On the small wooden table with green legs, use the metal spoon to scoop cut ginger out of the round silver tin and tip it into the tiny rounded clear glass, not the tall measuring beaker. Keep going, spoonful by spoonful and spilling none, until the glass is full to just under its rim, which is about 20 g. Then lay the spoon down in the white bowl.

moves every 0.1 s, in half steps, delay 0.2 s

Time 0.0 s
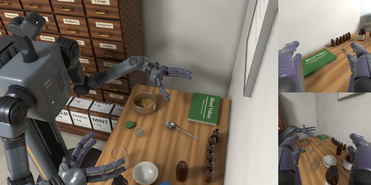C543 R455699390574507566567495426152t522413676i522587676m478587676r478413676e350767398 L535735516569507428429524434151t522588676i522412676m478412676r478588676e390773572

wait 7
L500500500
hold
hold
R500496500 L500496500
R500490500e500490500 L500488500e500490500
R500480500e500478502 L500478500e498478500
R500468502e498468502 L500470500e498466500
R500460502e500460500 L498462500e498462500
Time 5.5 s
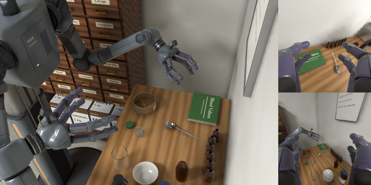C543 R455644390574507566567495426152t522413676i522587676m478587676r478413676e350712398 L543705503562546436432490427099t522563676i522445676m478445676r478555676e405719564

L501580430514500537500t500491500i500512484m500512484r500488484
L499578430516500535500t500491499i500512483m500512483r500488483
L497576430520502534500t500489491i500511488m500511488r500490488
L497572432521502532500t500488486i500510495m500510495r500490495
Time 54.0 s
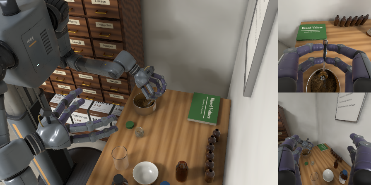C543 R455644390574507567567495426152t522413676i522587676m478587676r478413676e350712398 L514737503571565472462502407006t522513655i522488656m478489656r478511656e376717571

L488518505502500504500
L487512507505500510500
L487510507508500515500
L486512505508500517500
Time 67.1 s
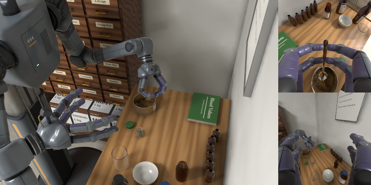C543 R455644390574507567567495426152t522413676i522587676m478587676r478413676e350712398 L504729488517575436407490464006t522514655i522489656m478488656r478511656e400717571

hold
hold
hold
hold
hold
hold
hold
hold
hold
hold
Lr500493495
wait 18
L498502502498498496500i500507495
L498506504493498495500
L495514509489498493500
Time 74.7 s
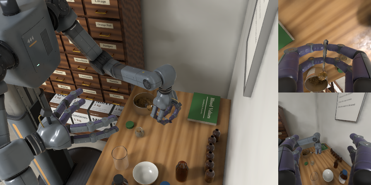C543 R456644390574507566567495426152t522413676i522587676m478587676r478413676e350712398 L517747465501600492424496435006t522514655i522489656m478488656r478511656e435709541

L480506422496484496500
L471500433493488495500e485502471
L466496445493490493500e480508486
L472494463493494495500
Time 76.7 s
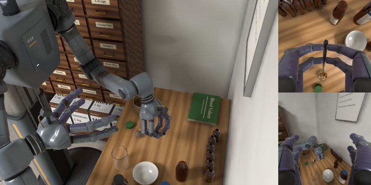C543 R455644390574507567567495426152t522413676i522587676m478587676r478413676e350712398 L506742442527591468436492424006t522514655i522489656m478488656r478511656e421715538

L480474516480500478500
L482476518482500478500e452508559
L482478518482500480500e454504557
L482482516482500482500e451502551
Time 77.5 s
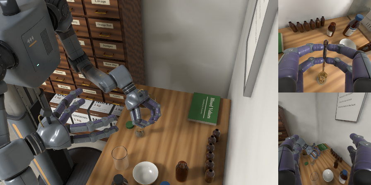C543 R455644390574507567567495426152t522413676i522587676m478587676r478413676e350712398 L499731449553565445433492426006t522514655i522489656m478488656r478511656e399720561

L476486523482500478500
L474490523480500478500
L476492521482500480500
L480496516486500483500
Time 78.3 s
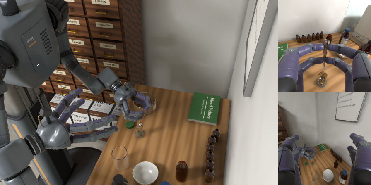C543 R455644390574507567567495426152t522413676i522587676m478587676r478413676e350712398 L491726456566535434431493428006t522514655i522489656m478488656r478511656e373715576

L509502493507500507500
L518502484514500515500
L526506477518500520500e578518478
L530510475523500526500e591518464
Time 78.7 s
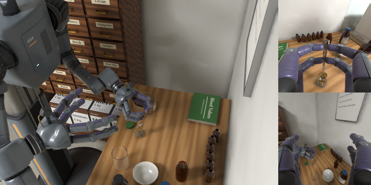C543 R455644390574507566567495426152t522413676i522587676m478587676r478413676e350712398 L492726455565540435431493428006t522514655i522489656m478488656r478511656e375715575

L530510475525500528500e591514450
L528508475525500528500e588510441
L524508477525500528500e584504435
L522506480525500528500e579498431
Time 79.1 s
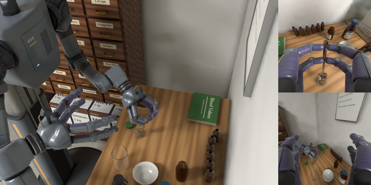C543 R456644390574507566567495426152t522413676i522587676m478587676r478413676e350712398 L498729450556561443433493426006t522514655i522489656m478488656r478511656e393719568

L522506480525500530500e577492428
L524508479523500530500e575488426
L531502489523498528500
L537494504521494524500
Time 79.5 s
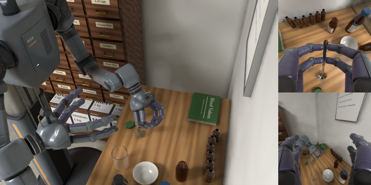C543 R455644390574507566567495426152t522413676i522587676m478587676r478413676e350712398 L503732445541580457434492425006t522514655i522489656m478488656r478511656e410719553

L546484535512484517500
L553482569505474512500
L551484589501470506500
L546486596498470502500e499502528
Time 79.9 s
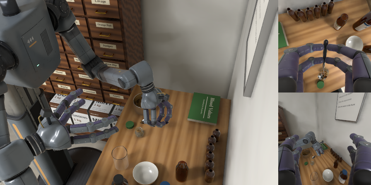C543 R456644390574507566567495426152t522413676i522587676m478587676r478413676e350712398 L512731450530590469442492419006t522514655i522489656m478488656r478511656e423715541

L538490597498468498500e492504535
L532490597498468496500e482508536
L522492598497468492500e468512538
L512496599495468488500e454514543
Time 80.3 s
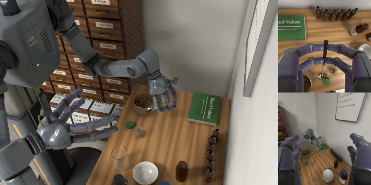C543 R455644390574507566567495426152t522413676i522587676m478587676r478413676e350712398 L521728469534590475460490409006t522514655i522489656m478488656r478511656e423715546

L500500597495468486500e441514548
L492502595496468482500
L485504590498470480500
L480506582500472478500
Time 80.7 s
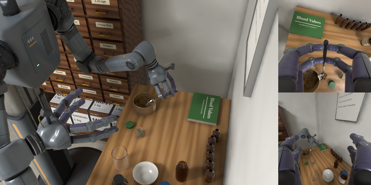C543 R455644390574507567567495426152t522413676i522587676m478587676r478413676e350712398 L524727493549585482486487402006t522514655i522489656m478488656r478511656e413718555

L477508567502476480500e424500540
L477508551502480482500e435496533
L483506534501486488500
L492504519501492494500
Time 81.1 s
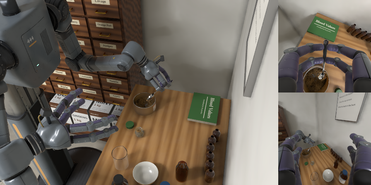C543 R455644390574507567567495426152t522413676i522587676m478587676r478413676e350712398 L520728510564577492503487401006t522514655i522489656m478488656r478511656e395719565

L497502506
hold
hold
L500500500
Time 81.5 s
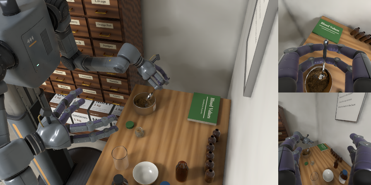C543 R455644390574507567567495426152t522413676i522587676m478587676r478413676e350712398 L518729514567574496508487401006t522514655i522489656m478488656r478511656e388719568

hold
L498502500500500498500
L498504498501500494500
L494510499501500490500
L488516497503500486500
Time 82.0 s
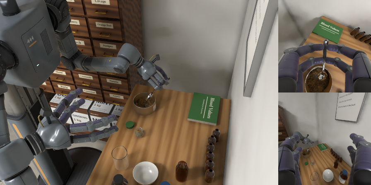C543 R455644390574507566567495426152t522413676i522587676m478587676r478413676e350712398 L518729514568573496508487401006t522514655i522489656m478488656r478511656e388719568

L486522497502500484500
L486526497502498484500
L488528497503498486500e465490514
L490528497501500492500
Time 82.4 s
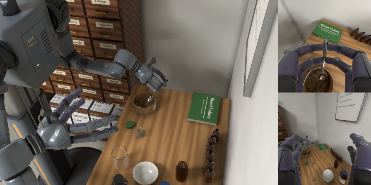C543 R455644390574507567567495426152t522413676i522587676m478587676r478413676e350712398 L517732513574567497507488401006t522514655i522489656m478488656r478511656e381718570

L494526499500502496500
L492524501500502496500
L490520501500500500500
L490514499499500508500
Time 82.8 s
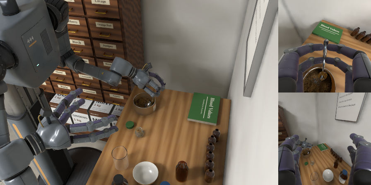C543 R455644390574507566567495426152t522413676i522587676m478587676r478413676e350712398 L514738513579561498506489401006t522514655i522489656m478488656r478511656e375716572

L492512499498500516500
L492512499498500520500
L492514497498500520500
L491516495496500521500e523508490
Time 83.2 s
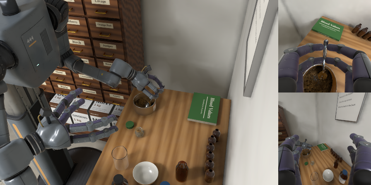C543 R455644390574507566567495426152t522413676i522587676m478587676r478413676e350712398 L512742513576565497507488401006t522514655i522489656m478488656r478511656e374716572

L490516497496500523500e525508489
L490516497498500522500e523506488
L492516497498498520500
L492516497500496518500
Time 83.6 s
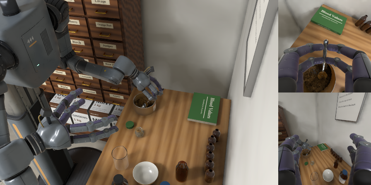C543 R455644390574507566567495426152t522413676i522587676m478587676r478413676e350712398 L510746512565576496508487401006t522514655i522489656m478488656r478511656e378718570

L492504499503496514500
L492484499506496503500
L492470499507494493500
L486464499506496483500
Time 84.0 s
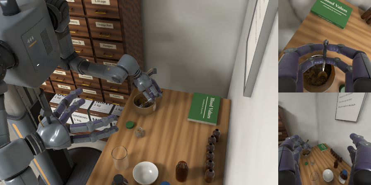C543 R456644390574507566567495426152t522413676i522587676m478587676r478413676e350712398 L508749511554584497512489401006t522514655i522489656m478488656r478511656e382719566

L482462500505498475500e468490525
L478460498505498471500e461486532
L478464498505498473500e461486528
L484470500504500479500
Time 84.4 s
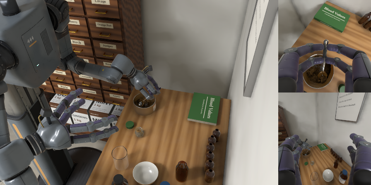C543 R455644390574507567567495426152t522413676i522587676m478587676r478413676e350712398 L505741511564577503514492401006t522514655i522489656m478488656r478511656e378718568

L494478501501500488500
L502482504
L507486505500500500500
L509488505500500504500
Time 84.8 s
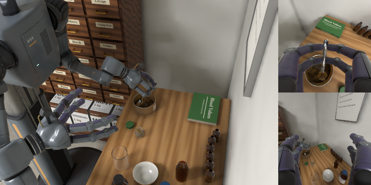C543 R455644390574507567567495426152t522413676i522587676m478587676r478413676e350712398 L502734511575566505513493401006t522514655i522489656m478488656r478511656e372715572

L511490507499500508500
L517494508498500516500
L523502508497502524500
L529508509493502531500e561516468
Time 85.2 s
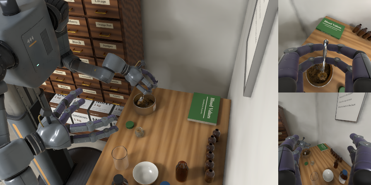C543 R455644390574507566567495426152t522413676i522587676m478587676r478413676e350712398 L504731512573568505513493401006t522514655i522489656m478488656r478511656e374716571

L531512511494502535500e571514465
L531512511494502537500e576512458
L529512511492502537500e576506456
L527516511492502537500e576502460
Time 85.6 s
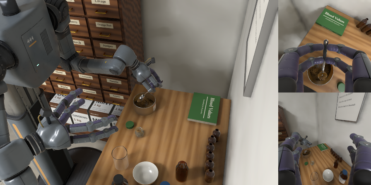C543 R455644390574507566567495426152t522413676i522587676m478587676r478413676e350712398 L509733515557582501514492401006t522514655i522489656m478488656r478511656e386719564

L524518498494506535500e573498464
L521520468495514529500e569494467
L519520436498522520500
L513518410501530512500
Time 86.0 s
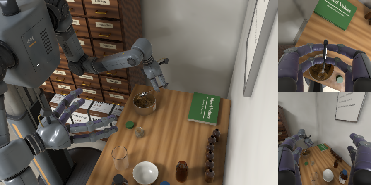C543 R455644390574507566567495426152t522413676i522587676m478587676r478413676e350712398 L514738516532594495513490401006t522514655i522489656m478488656r478511656e403720555

L507514397503534508500
L503512393503534508500
L501514393503534508500e545484465
L497514394501534506500e541484466
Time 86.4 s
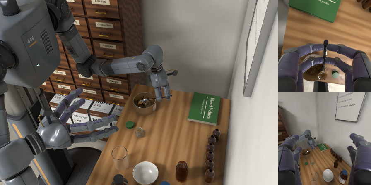C543 R456644390574507566567495426152t522413676i522587676m478587676r478413676e350712398 L517742497519598490493491401006t522514655i522489656m478488656r478511656e415718548

L493514396500532504500
L489512395502532504500
L483510393502532504500
L479508396502532502500
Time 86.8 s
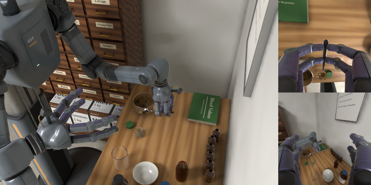C543 R456644390574507566567495426152t522413676i522587676m478587676r478413676e350712398 L516745474511599489469493405006t522514655i522489656m478488656r478511656e424714539

L480508404500528500500
L481506417500524500500e519482466
L484504439500518500500
L490502463500512500500
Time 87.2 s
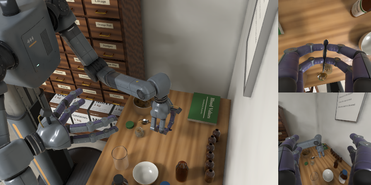C543 R455644390574507566567495426152t522413676i522587676m478587676r478413676e350712398 L512748451507599489448494415006t522514655i522489656m478488656r478511656e430709527

L494500479498506500500
hold
hold
L500500502
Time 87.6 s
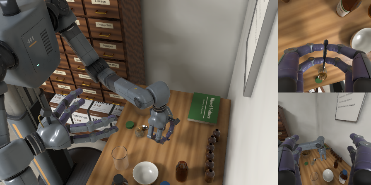C543 R455644390574507566567495426152t522413676i522587676m478587676r478413676e350712398 L510748441505599489439495421006t522514655i522489656m478488656r478511656e432707523

hold
hold
L498498500498500498500
L498494502495500494500
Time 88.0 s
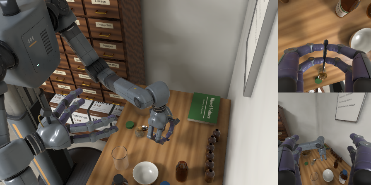C543 R455644390574507566567495426152t522413676i522587676m478587676r478413676e350712398 L510748441506599489439494421006t522514655i522489656m478488656r478511656e432707523

L494490505491500489500
L493486507486500485500
L491482509482502482500
L489478509478502478500
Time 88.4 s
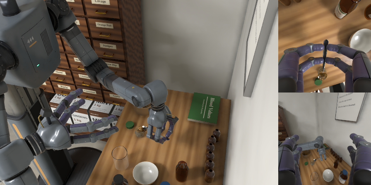C543 R455644390574507567567495426152t522413676i522587676m478587676r478413676e350712398 L510747441509599486439494421006t522514655i522489656m478488656r478511656e430709526

L485476512477500476500
L483476514479500476500
L482474516479500476500
L482472516479500476500t500498500i500506496e448516564
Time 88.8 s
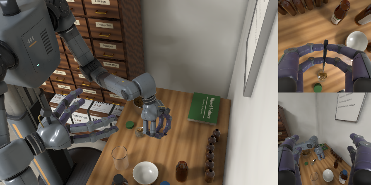C543 R455644390574507567567495426152t522413676i522587676m478587676r478413676e350712398 L507742442525592470437492423006t522514655i522489656m478488656r478511656e420716536

L482474516479500476500
L480478516482500478500
L480480516482500480500i500505497r500494496
L482482516484500480500
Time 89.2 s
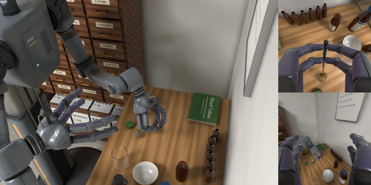C543 R455644390574507567567495426152t522413676i522587676m478587676r478413676e350712398 L505736445540582458436492424006t522514656i522489656m478488656r478511656e409719549

L482484516484500480500
L480486518484500480500
L478486520482500480500
L476486521482500480500
